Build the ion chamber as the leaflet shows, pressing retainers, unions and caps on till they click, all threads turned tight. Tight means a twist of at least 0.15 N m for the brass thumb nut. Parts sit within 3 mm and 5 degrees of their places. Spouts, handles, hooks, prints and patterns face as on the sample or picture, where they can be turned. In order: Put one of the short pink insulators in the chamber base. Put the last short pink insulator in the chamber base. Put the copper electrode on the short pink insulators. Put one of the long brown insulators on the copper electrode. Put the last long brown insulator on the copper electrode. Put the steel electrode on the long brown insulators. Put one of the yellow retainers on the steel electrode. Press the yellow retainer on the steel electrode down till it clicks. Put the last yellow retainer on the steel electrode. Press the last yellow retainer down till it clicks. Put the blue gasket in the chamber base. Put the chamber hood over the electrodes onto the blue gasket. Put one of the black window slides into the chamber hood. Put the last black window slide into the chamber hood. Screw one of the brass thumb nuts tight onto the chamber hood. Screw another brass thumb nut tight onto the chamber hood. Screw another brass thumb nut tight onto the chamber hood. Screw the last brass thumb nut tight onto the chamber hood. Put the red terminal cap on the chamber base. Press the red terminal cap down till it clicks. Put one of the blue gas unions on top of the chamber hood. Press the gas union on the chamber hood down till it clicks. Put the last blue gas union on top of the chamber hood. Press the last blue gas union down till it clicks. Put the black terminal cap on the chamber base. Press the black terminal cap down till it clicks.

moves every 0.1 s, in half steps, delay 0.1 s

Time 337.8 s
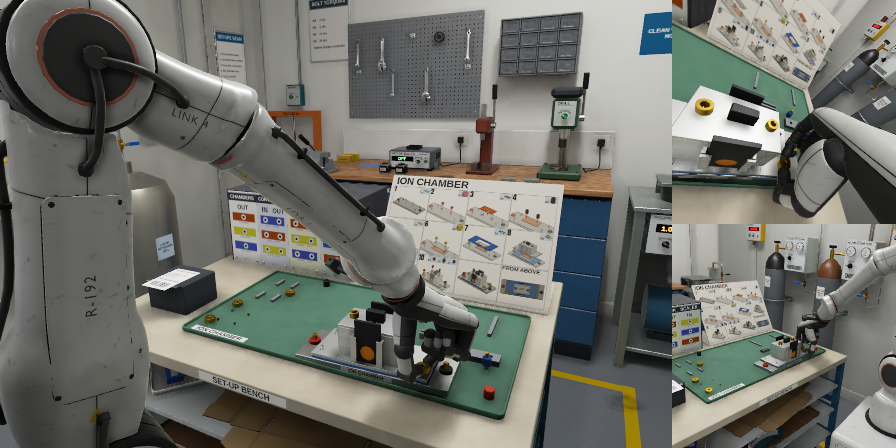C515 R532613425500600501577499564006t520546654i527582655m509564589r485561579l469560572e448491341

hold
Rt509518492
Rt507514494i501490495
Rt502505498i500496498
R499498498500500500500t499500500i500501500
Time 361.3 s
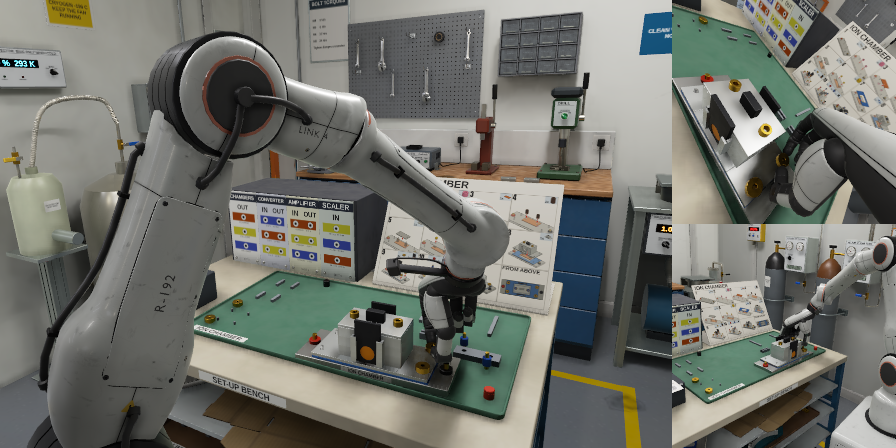C515 R539612439500600494500506600010t525544655i525590657m509562606r486557594l470556584e471498356

hold
hold
R508500510
R510500520
R485500515
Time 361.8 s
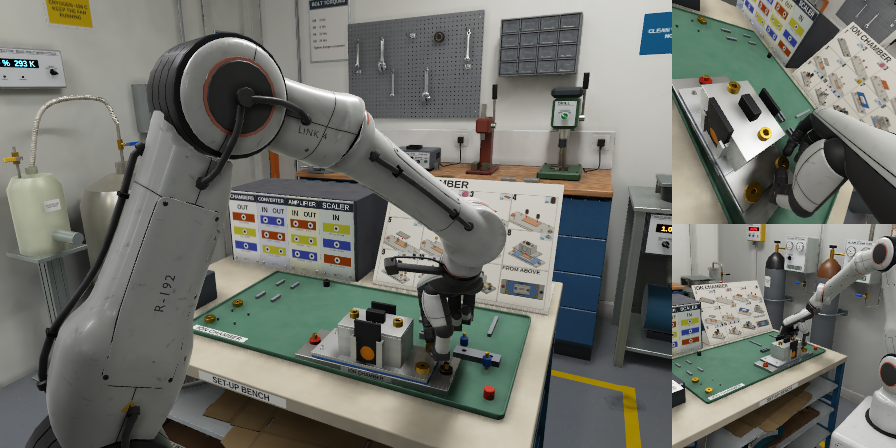C515 R540612441500600494501506600013t525541655i525589656m509562606r486557594l470556584e471498356

R458498504t500505499
R460500486
R487500473t501507498
R523498477t500502499
R544498492501498502500t500499500
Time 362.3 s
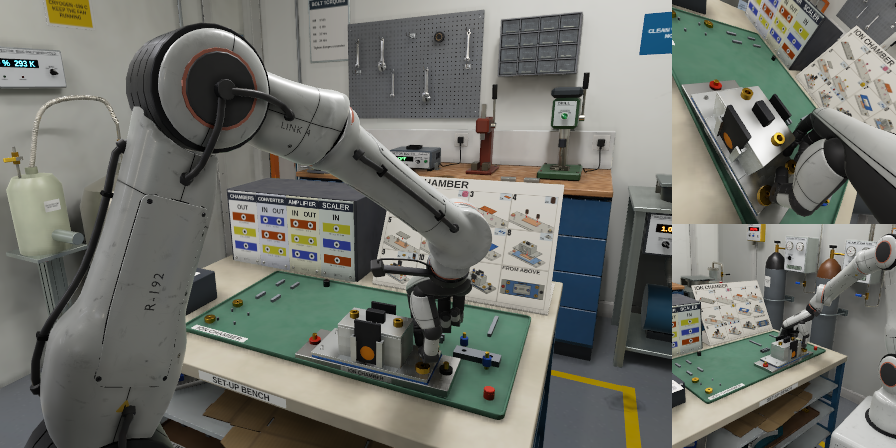C515 R535612438501600495500505600009t524545654i525589656m509562606r486557594l470556584e468497354

R536500513
R511500526
R474498521
R451498507
R458500487t503506499
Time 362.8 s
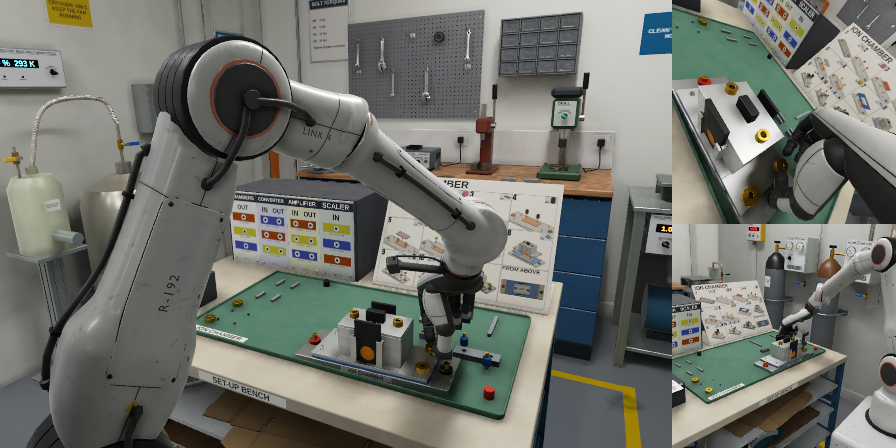C515 R538612441500600495499505600016t522538656i525589656m509562606r486557594l470556584e472499357

R485498474t503507498
R523498477t501503499
R543500493t499500500
R534500514
R511498526
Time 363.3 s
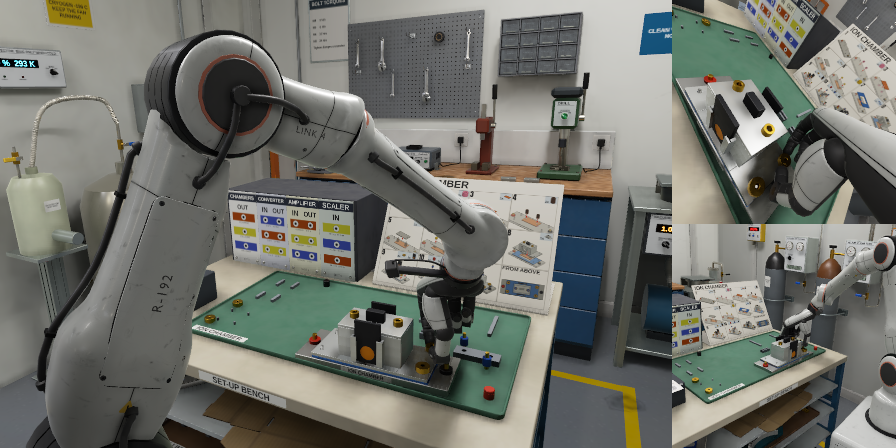C515 R540612439500600495500505600010t525545654i525590656m509562606r486557594l470556584e471498355

R474498521
R451498507
R456500488t504506499
R485500474t504507498
R522498476t501502499
